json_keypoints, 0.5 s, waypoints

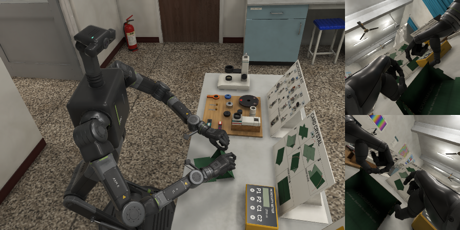R 555 -71 88, 59 39 -71, 59 39 71, 41, tips 15 8 117, 15 85 118, 6 43 74, -10 40 66, -21 39 60. L 543 19 92, 56 -44 -70, -55 44 -71, 0, tips 17 -41 104, 20 -52 107, 7 -43 68, -10 -41 61, -21 -40 55. Base. Camera 429 -951 1119, -10 77 -63, 99 6 -9
{"right": {"points": [484.9, -117.9, 173.3, 537.4, -82.7, 66.9, 573.3, -58.8, 109.9], "thumb": [14.9, 8.4, 116.8], "index": [15.3, 85.5, 117.6], "middle": [6.4, 43.3, 73.8], "ring": [-9.7, 39.9, 66.2], "little": [-20.9, 39.2, 59.7]}, "left": {"points": [476.1, 72.3, 176.2, 537.9, 23.6, 85.0, 548.8, 14.8, 99.3], "thumb": [17.3, -40.8, 104.2], "index": [19.9, -52.4, 107.2], "middle": [6.6, -43.3, 68.5], "ring": [-9.7, -40.8, 61.1], "little": [-21.3, -40.2, 55.3]}, "base": [0.0, 0.0, 0.000]}

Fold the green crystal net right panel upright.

{"right": {"points": [469.5, -116.6, 177.3, 524.5, -85.4, 70.9, 561.9, -64.3, 113.8], "thumb": [14.8, 8.4, 116.8], "middle": [6.4, 43.3, 73.9], "little": [-21.4, 39.1, 59.3]}, "left": {"points": [475.6, 71.9, 170.0, 537.3, 22.9, 79.0, 548.2, 14.2, 93.3], "thumb": [17.7, -40.3, 104.8], "index": [19.7, -51.6, 106.7], "middle": [6.6, -43.4, 68.4], "ring": [-9.8, -41.0, 61.6], "little": [-21.3, -40.2, 54.4]}, "base": [0.1, -0.1, 0.000]}
